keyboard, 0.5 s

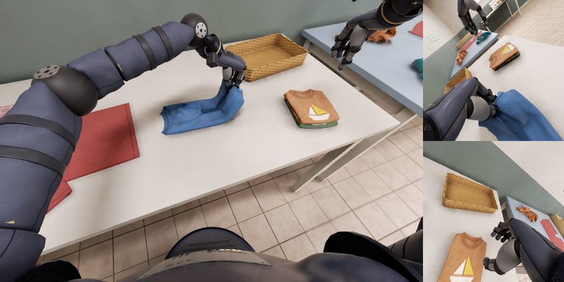R 366 261 470, 0 100 0, 17 0 99, 50, tips 15 15 124, 21 80 125, 4 79 125, -12 80 121, -27 82 109. L 76 373 486, 8 100 2, -96 8 -26, 0, tips 15 -38 125, 23 -52 126, 4 -51 126, -13 -47 122, -28 -49 109. Base. Head -5 55. Camera 463, 0 82 57, 100 0 0

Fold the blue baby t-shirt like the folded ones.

L> a25 r18 s8 l2
